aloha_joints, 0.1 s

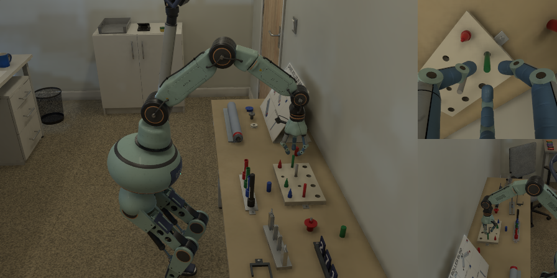R joints -8 32 84 -2 54 -24, 541 76 884, 1 -1 -100, 84 54 0, 35, tips 0 -25 146, 22 12 146, -22 13 146. Torso joints 207. Base. Camera 588 -1475 1793, -23 84 -49, 97 26 -1
[-0.139, 0.551, 1.460, -0.038, 0.947, -0.417, 0.24, 0.000, -0.025, 0.146, 0.022, 0.012, 0.146, -0.022, 0.013, 0.146, 0.207, 0.000, 0.000, 0.000]

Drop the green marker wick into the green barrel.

[-0.137, 0.555, 1.464, -0.036, 0.938, -0.420, 0.24, 0.000, -0.023, 0.146, 0.020, 0.011, 0.146, -0.020, 0.012, 0.146, 0.207, 0.000, 0.000, 0.000]
